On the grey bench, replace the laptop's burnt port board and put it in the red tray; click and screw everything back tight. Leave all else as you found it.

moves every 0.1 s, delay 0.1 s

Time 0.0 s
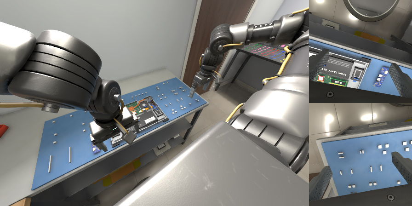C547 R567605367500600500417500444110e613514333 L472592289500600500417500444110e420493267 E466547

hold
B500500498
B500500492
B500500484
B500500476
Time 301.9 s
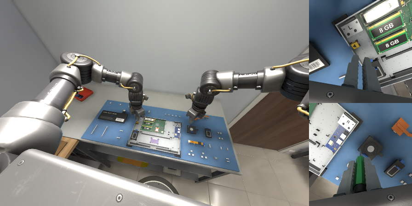C548 R558638337500600500568500573016e602538306 L472651348492599494561500421009e425553344 E514548

R481508510500445500500
R481508511500445500500
R480508512500444500500
R481508511500445500500
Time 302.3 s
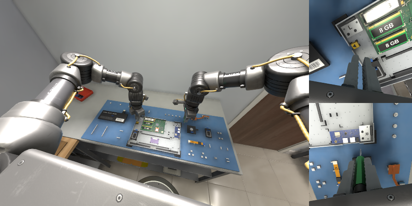C548 R550641341500600500495500600016e592537309 L472651348492599494561500421009e425553344 E514548

R487508507500450500500
R493506504500457501500
R498504501500469501500
R500502500500481500500
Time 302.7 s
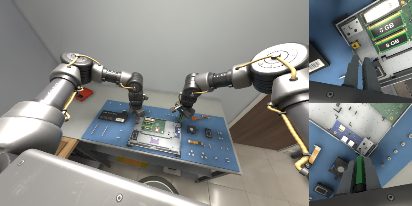C548 R545645344500600500434500575016e582536311 L472651348492599494561500421009e426553344 E514548

R501501499500491500500
hold
hold
hold
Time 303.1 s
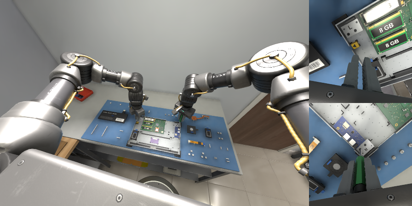C548 R545645344500600500425500566016e581535311 L472651348492599494561500421009e425553344 E514548

hold
R501499500
R502499500
hold
hold
R500500500
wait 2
R500501500
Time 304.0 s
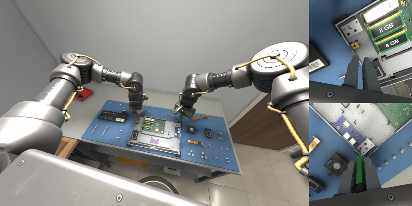C548 R546645344500600500425500566016e582535311 L472651348492599494561500421009e425553344 E514548

R500502500
R500503500
R500502500501504500500
R500501500501523500500
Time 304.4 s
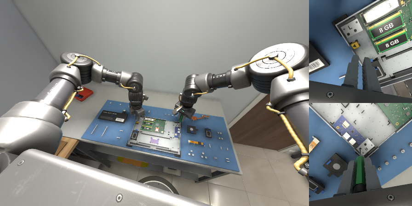C548 R546646344500600500425500567016e581536311 L472651348492599494561500421009e425553344 E514548

R500501500500544500500
R500501500500555500500
R500500500500557500500
R500500500501557500500
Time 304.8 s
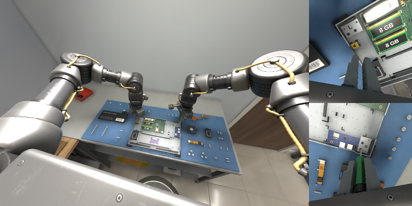C548 R545646344500600500478500598016e584540312 L472651348492599494561500421009e425553344 E514548

R500500500501557500500
R500500501500557500500
R500501501500557501500
R500502500501557500500
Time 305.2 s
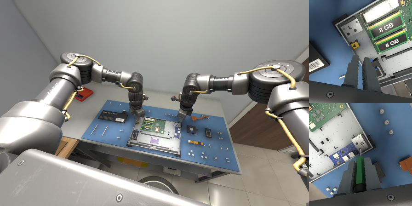C548 R546646344500600500557500582016e588546312 L472651348492599494561500421009e425553344 E514548

R500503500501556500500
R500503501501557500500
R500504501500557500500
R500504501500555500500
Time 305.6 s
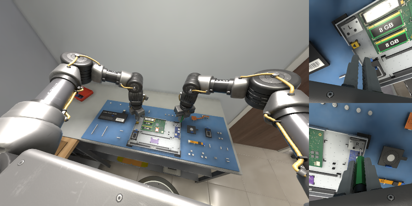C548 R546646344500600500599500514016e590553311 L472651348492599494561500421009e425553344 E514548

R501503500501553500500e500496501
R501503500501553500500e499490500
R500503500501553500500e499493500
R500503501500553500500e499500501
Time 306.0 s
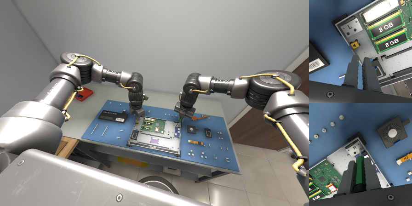C548 R546647344500600500580500440016e591554311 L472651348492599494561500421009e425554344 E514548

R500503501500552500500e499500501
R500503500500552500500e500501501
R500503500501552499500e499500500 Le501501500
R500503500501552500500e500501500 Le500500501
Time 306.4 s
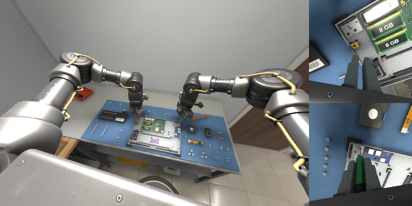C548 R546646344500600500517500402016e591552311 L472651348492599494561500421009e425553344 E514548

R500503500500552500500
R500503500500552500500e500503500
R500503500500553500500e499500501
R500503500500552500500e499499501
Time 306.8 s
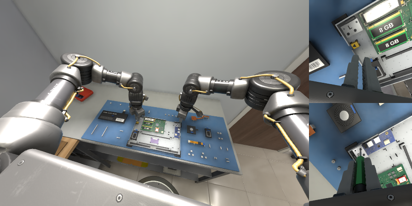C548 R546646344500600500445500416016e591553311 L472651348492599494561500421009e425554344 E514548

R500503500500552500500e500502501
R500503500500552500500e499499500
R500503500500549500500
R500503500500531500500
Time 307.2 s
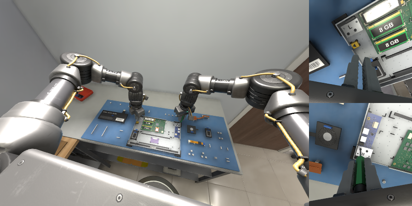C548 R546646344500600500403500477016e591553311 L472651348492599494561500421009e425554344 E514548

R500503500500512500500
hold
hold
R500499500501491500500
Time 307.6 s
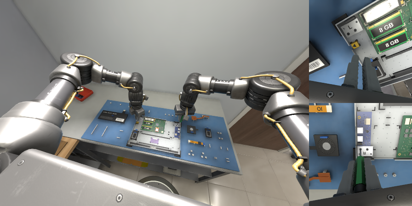C548 R546646344500600500400500496016e591554311 L472651348492599494561500421009e425554344 E514548

R500496500501481500500
R500496500500465500500
R500497500500451499500e495484502
R500499500500445499500
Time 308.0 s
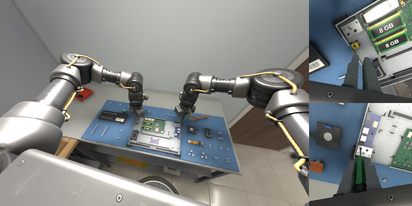C548 R546645344500600500408500461016e591552311 L472651348492599494561500421009e425554344 E514548

R500499500500443500500
R500500500500442500500e495485500
R500500500500443500500
R500500500500442500500
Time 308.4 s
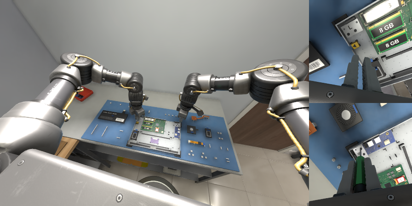C548 R546645344500600501466501406016e588545311 L472651348492599494561500421009e425553344 E514548

R499499500500443500500e490485501
R500499500500442500500
R500500500500443500500e496492500
R500500500500443500500e501502500
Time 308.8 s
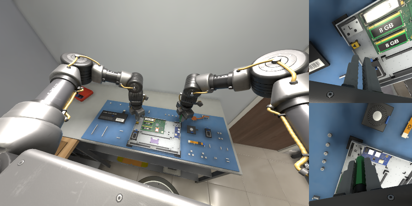C548 R546645344500600500547500412016e585540312 L472651348492599494561500421009e425554344 E514548

R500500500500443500500e501502500
R500500500500443500500e500501500
R500500499500442500500e500501500
R499499500500442500500e500500500
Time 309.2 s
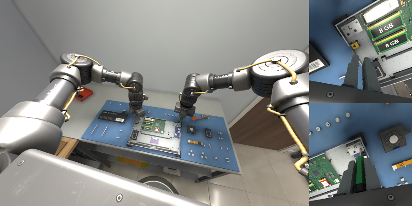C548 R546645344500600500597500475016e584540311 L472651348492599494561500421009e425554344 E514548

R500499500500443500500e500500500
R500500500500442500500
R500500500500443500500e499499500
R500500499500443500500e502502500
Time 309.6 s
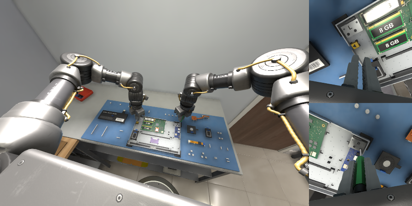C548 R545645344500600500584500555016e584539311 L472651348492599494561500421009e425554344 E514548

R500500499500443500500e501500500
R500500500500442500500e500500500
R500500500500446500500
R500501499500465500500
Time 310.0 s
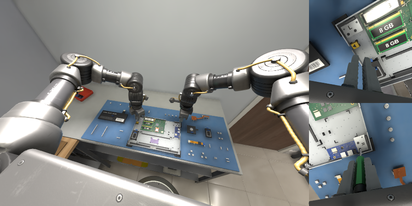C548 R545645344500600500517500599016e584539312 L472651348492599494561500421009e425554344 E514548

R500501500
R500503500500498500500e501507501
R500503500e505508500
hold
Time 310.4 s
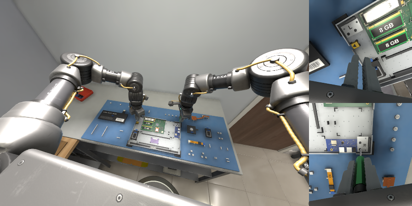C548 R546646344500600500496500600016e584539312 L472651348492599494561500421009e425554344 E514548

hold
hold
hold
R500501499
R500500499
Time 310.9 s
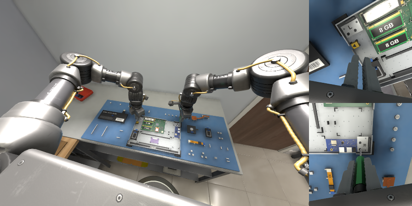C548 R546645344500600500496500600016e584540312 L472651348492599494561500421009e425553344 E514548

R500501499
R500502500
hold
R500501500
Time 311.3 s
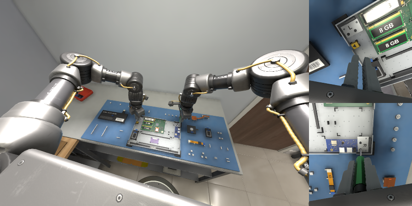C548 R546646344500600500496500600016e584540312 L472651348492599494561500421009e425553344 E514548

hold
hold
R500502500500507500500
R500502500500518500500
R500502500500535500500
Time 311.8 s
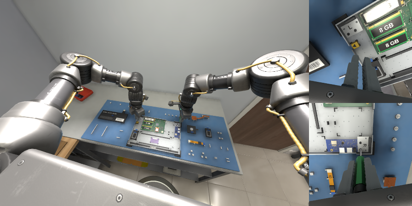C548 R546646344500600500499500600016e584540312 L472651348492599494561500421009e425553344 E514548

R500503501500549501500
R500503501500556501500
R500502500500558500500
R500502500501558500500
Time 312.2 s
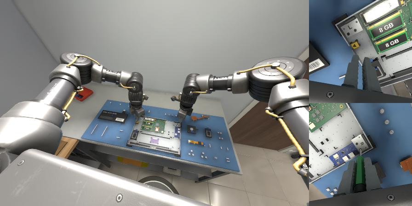C548 R546646344500600500558500582016e587545312 L472651348492599494561500421009e425553344 E514548

R500502500500558500500
R501502501500558501500
R501503500501558501500
R501503500501559500500e502504500
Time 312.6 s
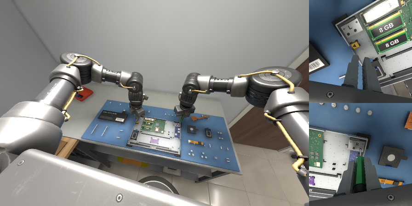C548 R546646344500600500600500502016e591553311 L472651348492599494561500421009e425553344 E514548

R500502500500558500500e499499501
R500502501500559500500e499499501
R500502500500558500500
R500503500500558500500e500501501
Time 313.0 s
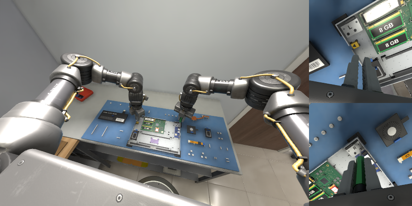C548 R546646344500600500576500435016e591553311 L472651348492599494561500421009e425554344 E514548

R501503500500558500500e499498501
R500503500500558500500e499500501
R500503500500559500500e500501501
R500502500500558500500e500501501
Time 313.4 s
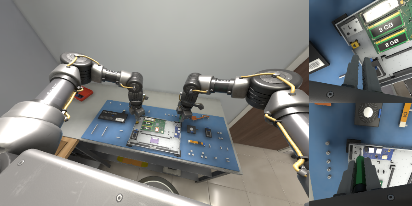C548 R546646344500600500503500400016e591553311 L472651348492599494561500421009e425554344 E514548

R500502500500558500500e500501501
R500502500500558500500e500503501
R500502500500557500500e500501501
R500502500500558500500e500503501
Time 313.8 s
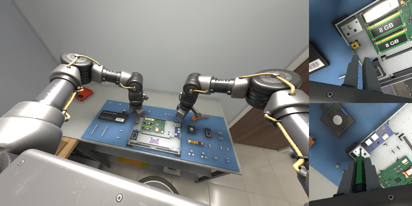C548 R546646344500600500421500438016e591553311 L472651348492599494561500421009e425554344 E514548

R500503500500554500500
R500503500500535500500
hold
hold
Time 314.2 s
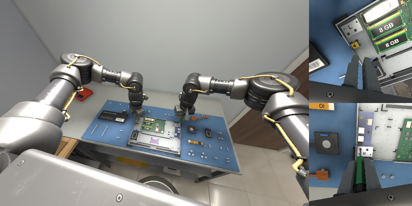C548 R546646344500600500400500493016e591555311 L472651348492599494561500421009e425554344 E514548

hold
R500499500500493500500
R500496500500483500500
R501496500500466500500
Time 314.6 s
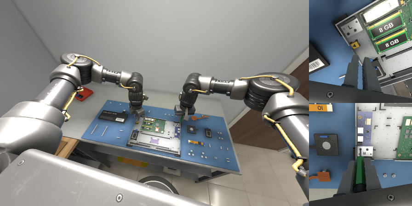C548 R546646344500600500400500492016e591555311 L472651348492599494561500421009e425554344 E514548

R500497500500451500500e496485501
R500499499500443500500
R500499500500443500500
R500500500500443500500e493484501
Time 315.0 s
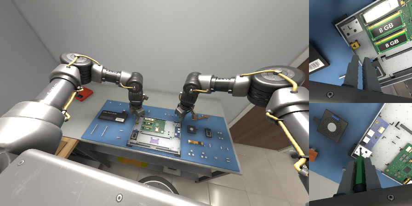C548 R546645344500600500424500435016e590549311 L472651348492599494561500421009e425553344 E514548

R500500500500443500500
R500499500500443500500
R500499500500443500500
R500499501500442500500
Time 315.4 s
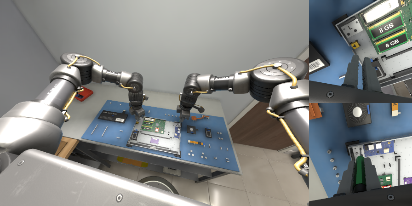C548 R546646344500600500496500400016e587544311 L472651348492599494561500421009e425554344 E514548

R500500500500443500500
R500500500500443500500e496494500
R500500500500442500500e499499500
R500500500500442500500
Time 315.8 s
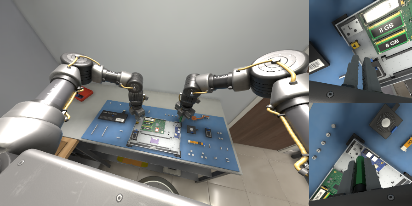C548 R546645344500600500571500430016e585540311 L472651348492599494561500421009e425554344 E514548

R500500500500443500500e500499500
R500499500500442500500e501501500
R500500499500443500500e500500500
R500500500500443501500e500501500
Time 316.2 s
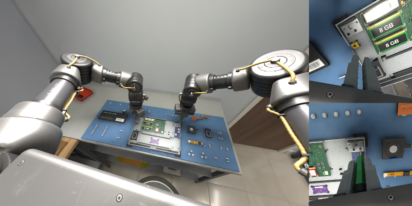C548 R546646344500600500600500506016e584540312 L472651348492599494561500421009e425554344 E514548

R500500500500442501500e500500500
R500500499500442500500e500500500
R500499499500443500500e501502500
R500500499500443500500e501501500
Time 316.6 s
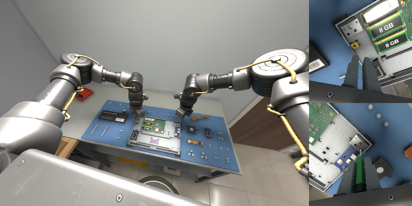C548 R546645344500600500563500578016e584539311 L472651348492599494561500421009e425554344 E514548

R500500500500446500500e501501500
R500501500500465500500
R500502500
R500502500
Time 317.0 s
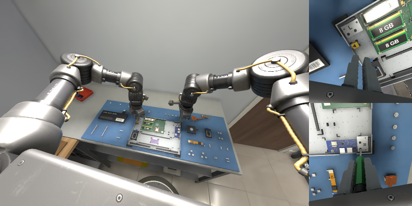C548 R546646344500600500496500600016e584540312 L472651348492599494561500421009e425554344 E514548

R500503499500500500500
R500502500
hold
hold
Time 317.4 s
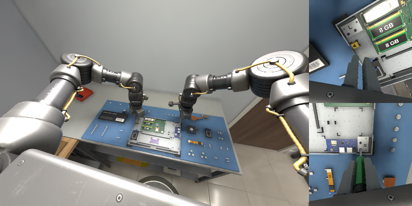C548 R546646344500600500496500600016e584540312 L472651348492599494561500421009e425554344 E514548

R500502500500508500500
R500502500500518500500
R500502500500534500500
R500502500500549500500
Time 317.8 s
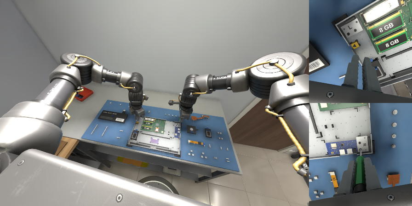C548 R546646344500600500513500599016e584541312 L472651348492599494561500421009e425554344 E514548

R500502500501557500500
R500502500501558501500
R501502500500558501500
R500502501500558501500
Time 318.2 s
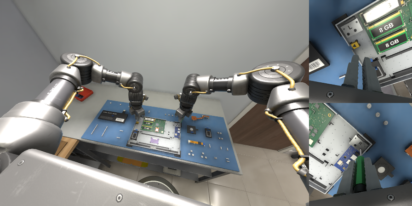C548 R546646344500600500580500560016e588547312 L472651348492599494561500421009e425554344 E514548

R500502501500558500500
R500502500500559500500e504513500
R500502500501558500500e502504500
R501502500501558500500e502502500
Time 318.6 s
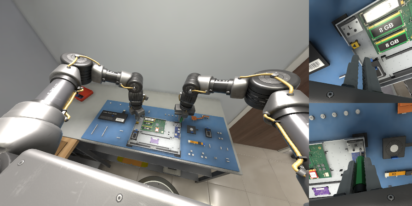C548 R546647344500600500596500472016e590553311 L472651348492599494561500421009e425554344 E514548

R501502500500559500500e501501499
R501502501500559500500e500501501
R500502500500559500500e500501500
R500502500500558500500e500500501
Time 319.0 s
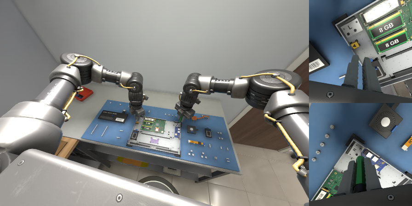C548 R546646344500600500553500415016e591553311 L472651348492599494561500421009e425554344 E514548

R500502500500558500500e500502501
R500502500500558500500e500502501
R500502500500559500500e500502500 Le500499501
R500502500500559500500e500500501
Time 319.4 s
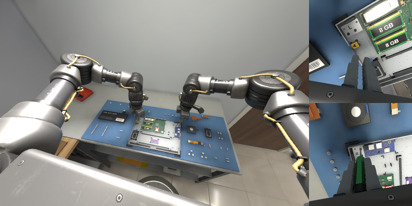C548 R546647344500600500472500404016e591553311 L472651348492599494561500421009e425554344 E514548

R500502500500558500500e500502501
R500502500500558500500e500501500
R500502500500558500500e500503501
R500502500500554500500
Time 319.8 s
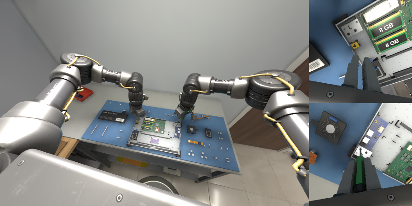C548 R546647344500600500410500456016e590553311 L472651348492599494561500421009e425554344 E514548

R500502500500535500500
R500502500500514500500
hold
hold
